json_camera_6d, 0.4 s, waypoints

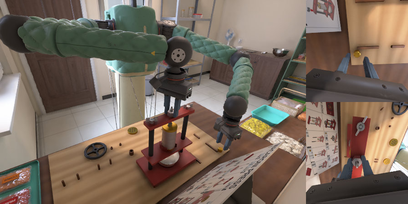R 66 35 554, -3 87 49, -80 -31 51, 26. L 329 199 728, -3 87 49, -33 -47 82, 39. Base. Camera 571, 3 -87 -49
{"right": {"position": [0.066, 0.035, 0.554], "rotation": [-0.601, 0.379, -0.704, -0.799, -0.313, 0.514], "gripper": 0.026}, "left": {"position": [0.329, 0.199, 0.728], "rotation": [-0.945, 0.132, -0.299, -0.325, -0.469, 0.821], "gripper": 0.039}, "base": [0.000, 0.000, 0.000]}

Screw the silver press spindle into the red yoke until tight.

{"right": {"position": [0.066, 0.036, 0.555], "rotation": [-0.649, 0.358, -0.672, -0.760, -0.339, 0.554], "gripper": 0.036}, "left": {"position": [0.329, 0.199, 0.728], "rotation": [-0.945, 0.133, -0.298, -0.325, -0.469, 0.821], "gripper": 0.039}, "base": [0.000, 0.000, -0.001]}
